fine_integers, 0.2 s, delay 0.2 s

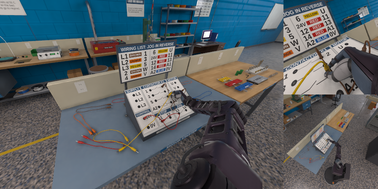R 430 -649 166, 88 40 -27, 46 -85 25, 3, tips 11 27 105, 13 48 106, 6 38 52, -8 36 47, -18 35 42. Base. Head -43 35. Camera 114 -64 609, 60 -56 -58, -69 -73 0
42953,-64853,16592,-22897,-8268,-18301,304,1083,2734,10456,1335,4768,10561,582,3826,5232,-833,3645,4693,-1822,3481,4242,0,0,0,-7548,6121

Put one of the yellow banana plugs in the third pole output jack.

43138,-64916,16065,-22904,-8253,-18294,0,1298,3840,10135,1505,3674,10166,581,3830,5228,-850,3582,4659,-1774,3403,4306,1,1,0,-7520,6130
